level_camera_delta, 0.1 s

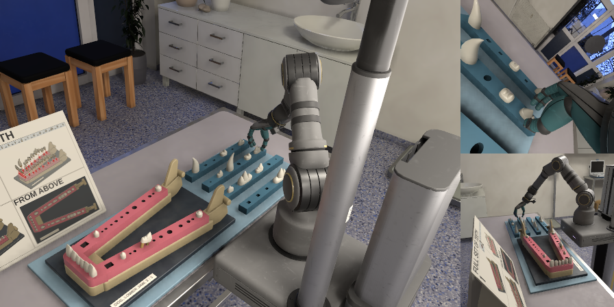R 143 742 1214, 0 100 0, -77 0 64, 26, tips 13 20 104, 21 58 106, 6 59 106. Base. Camera 1608, 4 54 84, 100 -7 0

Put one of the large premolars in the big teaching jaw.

R501513500500500500489t500505500i499493500m500494500
